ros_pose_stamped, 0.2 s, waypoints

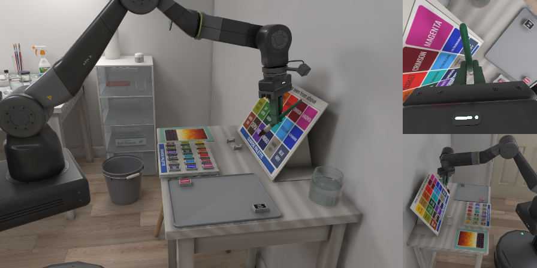R 669 -333 981, 8 -12 -99, -95 -29 -4, 13. Base. Camera 2 -936 1292, 51 77 -39, 83 -55 2
pose: {position: {x: 0.6689, y: -0.3327, z: 0.9806}, orientation: {x: 0.802, y: -0.593, z: 0.067, w: 0.022}}
gripper: {position: 0.0126}
base: {forward: 0.0000, left: 0.0000, turn_left: 0.000}

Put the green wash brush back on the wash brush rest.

pose: {position: {x: 0.6699, y: -0.2952, z: 0.9680}, orientation: {x: 0.778, y: -0.627, z: 0.009, w: -0.027}}
gripper: {position: 0.0073}
base: {forward: -0.0002, left: 0.0001, turn_left: 0.000}
